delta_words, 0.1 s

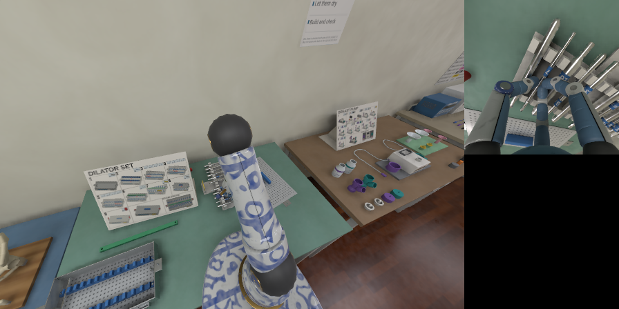R -3 739 439, 0 100 0, -35 0 94, 3, tips 0 -13 146, 7 5 145, -5 5 146. Base. Camera 768, 0 70 72, 100 0 0

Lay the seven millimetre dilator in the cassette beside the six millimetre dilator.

R right 0 close 3t500510495i490493494m512491491
